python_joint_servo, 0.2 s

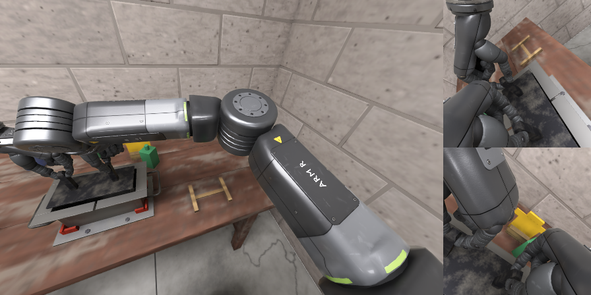R joints 116 -6 -94 75 -112 83 -96, 559 145 187, 0 0 -100, 100 -1 0, 0, tips 16 36 123, 16 59 124, 6 45 63, -10 43 56, -22 42 51. L joints 85 42 -45 75 102 -100 -57, 560 247 187, 0 -1 -100, 1 100 -1, 1, tips 16 -36 123, 16 -58 124, 7 -44 63, -10 -43 56, -22 -41 51. Torso joints 155. Base. Camera 186 -29 526, 69 -33 -65, -36 -93 8
right.servo_j([2.030, -0.105, -1.636, 1.316, -1.950, 1.457, -1.678])
right.gripper.move(0.000)
right.move_thumb(0.016, 0.036, 0.123)
right.move_index(0.016, 0.059, 0.124)
right.move_middle(0.006, 0.045, 0.063)
right.move_ring(-0.010, 0.043, 0.056)
right.move_little(-0.022, 0.042, 0.051)
left.servo_j([1.491, 0.740, -0.787, 1.314, 1.778, -1.745, -0.993])
left.gripper.move(0.001)
left.move_thumb(0.016, -0.036, 0.123)
left.move_index(0.016, -0.058, 0.124)
left.move_middle(0.007, -0.044, 0.063)
left.move_ring(-0.010, -0.043, 0.056)
left.move_little(-0.022, -0.041, 0.051)
torso.move(0.155)
base.move(0.000, 0.000, 0.000)

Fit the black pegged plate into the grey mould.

right.servo_j([2.023, -0.106, -1.643, 1.322, -1.959, 1.449, -1.666])
right.move_thumb(0.021, 0.069, 0.106)
right.move_index(0.023, 0.027, 0.106)
right.move_ring(-0.011, 0.042, 0.056)
left.servo_j([1.477, 0.745, -0.788, 1.320, 1.772, -1.737, -1.000])
left.gripper.move(0.000)
left.move_thumb(0.019, -0.069, 0.106)
left.move_index(0.023, -0.027, 0.106)
left.move_little(-0.021, -0.041, 0.051)
